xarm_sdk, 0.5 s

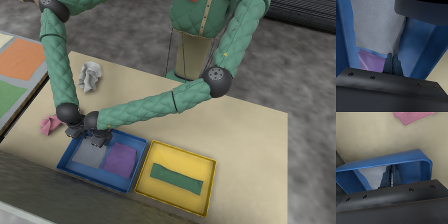R 922 -370 39, 24 -1 -97, -97 1 -24, 6. L 922 -246 39, 23 0 -97, -97 1 -23, 3. Base. Camera 988 84 847, -39 -9 -92, -31 95 4
right.set_servo_cartesian([922.2, -370.0, 39.4, -166.3, -0.1, -90.9])
right.set_gripper_position(44)
left.set_servo_cartesian([921.6, -246.0, 39.1, -166.4, -0.2, -90.6])
left.set_gripper_position(26)
base.move(0.0, 0.0, 0.0)

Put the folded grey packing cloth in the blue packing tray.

right.set_servo_cartesian([911.8, -369.6, 26.2, -168.2, -0.1, -90.9])
right.set_gripper_position(56)
left.set_servo_cartesian([909.9, -245.9, 26.3, -167.9, 0.2, -90.6])
left.set_gripper_position(2)
